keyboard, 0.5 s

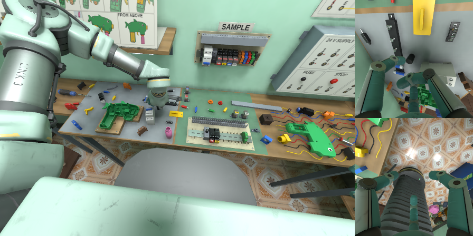R 517 386 41, 0 100 0, -12 0 -99, 73, tips 0 -45 147, 38 22 147, -38 22 147. L -97 489 425, -13 94 31, 37 34 -87, 40, tips 0 -26 110, 25 -15 147, -25 -15 147. Base. Head 7 55. Camera 545, 0 82 58, 100 0 0

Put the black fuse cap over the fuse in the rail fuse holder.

L> a4 f31 w11 x1
